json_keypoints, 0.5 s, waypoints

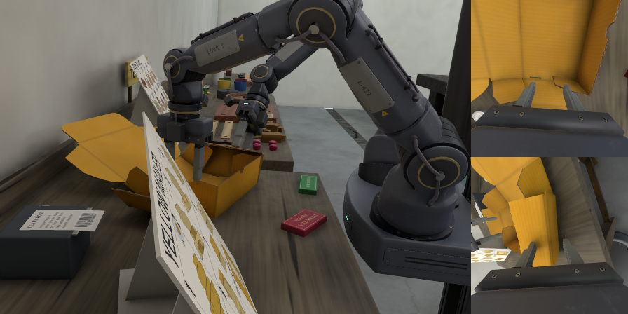R 460 -89 78, 16 63 -76, -19 -74 -65, 54. L 538 169 88, 0 1 -100, -97 24 0, 56. Base. Camera 284 1014 394, 16 -94 -29, -98 -18 5
{"right": {"points": [441.0, -163.8, 169.8, 467.2, -61.2, 102.2, 453.1, -116.2, 54.2]}, "left": {"points": [538.3, 168.5, 207.8, 501.7, 178.6, 87.9, 575.1, 160.2, 87.8]}, "base": [0.0, 0.0, 0.000]}

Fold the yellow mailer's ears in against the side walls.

{"right": {"points": [450.5, -127.6, 186.0, 473.7, -35.2, 105.9, 460.4, -87.9, 68.4]}, "left": {"points": [537.1, 169.4, 203.9, 500.5, 179.4, 83.8, 574.4, 160.8, 83.9]}}
